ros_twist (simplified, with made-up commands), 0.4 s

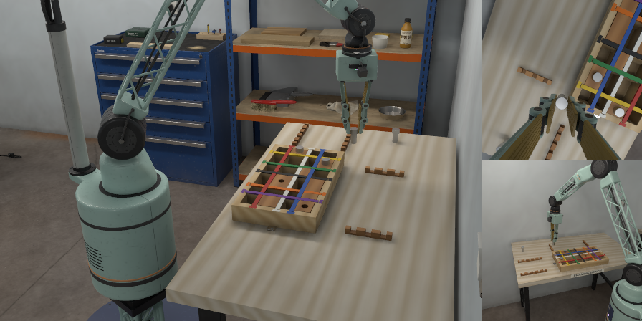R 614 -442 999, 2 -1 -100, -65 76 -2, 25. Base. Camera -787 -1360 1682, 62 65 -44, 71 -71 -4

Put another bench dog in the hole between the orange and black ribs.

twist: {linear: {x: -0.267, y: 0.055, z: 0.000}, angular: {x: 0.00, y: 0.00, z: 0.00}}
gripper: {position: 0.000}
cmd_vel: {linear: {x: 0.000, y: 0.000}, angular: {z: 0.000}}
